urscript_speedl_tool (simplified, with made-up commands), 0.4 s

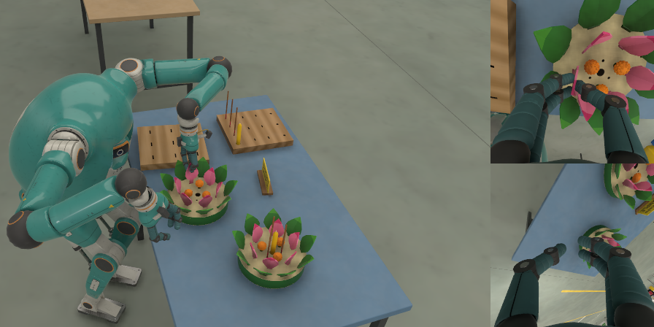R -126 1012 902, 33 91 24, 42 -37 83, 17, tips 0 -18 146, 12 16 146, -12 17 146. L -104 1155 1324, 5 100 -7, 44 -9 -89, 0, tips 0 10 145, 12 -4 145, -12 -3 146. Base. Camera 2024, 5 65 76, 100 -8 0

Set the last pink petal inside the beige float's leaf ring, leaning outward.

right: speedl(in_tool([0.000, 0.000, 0.000, 0.00, 0.00, 0.00]), a=5)
right: rq_move(220)
right: set_thumb([0.000, 0.000, 0.000])
right: set_index([0.000, 0.000, 0.000])
right: set_middle([0.000, 0.000, 0.000])
left: speedl(in_tool([-0.004, -0.014, 0.017, 0.00, 0.00, 0.00]), a=5)
left: rq_move(255)
left: set_thumb([0.000, 0.000, 0.000])
left: set_index([0.000, 0.000, 0.000])
left: set_middle([0.000, 0.000, 0.000])
set_base([0.000, 0.000, 0.000])
